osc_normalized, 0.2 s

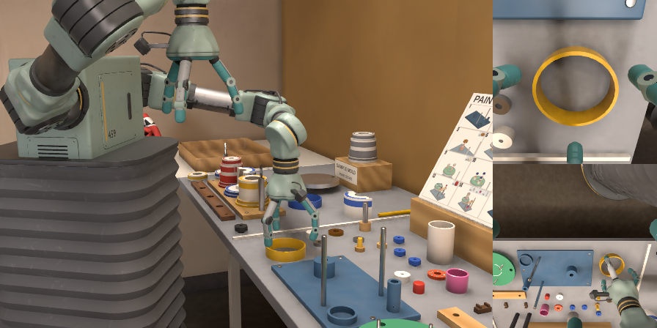R 342 -172 369, 0 0 -100, 0 100 0, 142, tips 0 -82 147, 71 41 147, -71 41 147. L 471 71 52, 0 0 -100, -50 -87 0, 108, tips 0 62 147, 54 -31 146, -53 -31 147. Base. Camera 646 -1087 473, -22 95 -21, 98 22 -2

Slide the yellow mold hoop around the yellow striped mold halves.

[0.000, 0.000, 0.000, 0.000, 0.000, 0.000, -1.00, 0.000, 0.000, 0.000, 0.000, 0.000, 0.000, 0.000, 0.000, 0.000, -0.002, 0.001, -0.072, 0.000, 0.000, 0.000, -0.53, 0.000, 0.000, 0.000, 0.000, 0.000, 0.000, 0.000, 0.000, 0.000, 0.000, 0.000, 0.000]
